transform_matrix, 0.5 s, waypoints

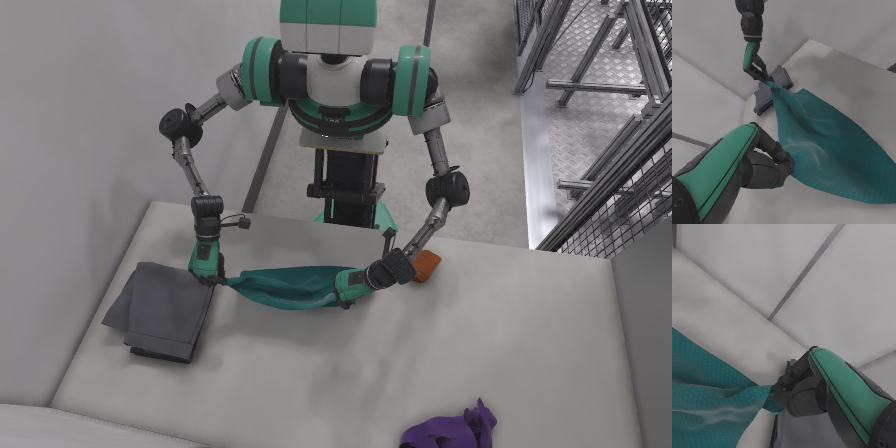R 565 -241 999, 13 1 -99, 99 0 13, 0, tips 15 40 124, 22 50 126, 3 45 124, -13 47 121, -28 49 109. L 541 117 1001, 10 -5 -99, -11 99 -6, 0, tips 18 -45 124, 22 -52 126, 7 -52 126, -13 -47 122, -28 -49 110. Base. Camera 855 219 1950, -47 -16 -87, -20 98 -8
right matrix: 0.000 0.992 0.129 0.565 1.000 -0.001 0.007 -0.241 0.007 0.129 -0.992 0.999; gripper: 0.000; thumb: 0.015 0.040 0.124; index: 0.022 0.050 0.126; middle: 0.003 0.045 0.124; ring: -0.013 0.047 0.121; little: -0.028 0.049 0.109
left matrix: -0.989 -0.114 0.099 0.541 -0.120 0.991 -0.053 0.117 -0.092 -0.065 -0.994 1.001; gripper: 0.000; thumb: 0.018 -0.045 0.124; index: 0.022 -0.052 0.126; middle: 0.007 -0.052 0.126; ring: -0.013 -0.047 0.122; little: -0.028 -0.049 0.110
base: 0.000 0.000 0.000

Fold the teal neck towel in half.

right matrix: 0.001 0.978 0.206 0.575 1.000 -0.002 0.006 -0.236 0.007 0.206 -0.978 1.062; thumb: 0.021 0.078 0.102; index: 0.018 0.026 0.113; middle: 0.005 0.036 0.119; ring: -0.013 0.047 0.122
left matrix: -0.972 -0.117 0.202 0.562 -0.133 0.989 -0.071 0.134 -0.191 -0.096 -0.977 1.063; thumb: 0.020 -0.081 0.103; index: 0.018 -0.027 0.114; middle: 0.005 -0.039 0.120; little: -0.027 -0.049 0.110
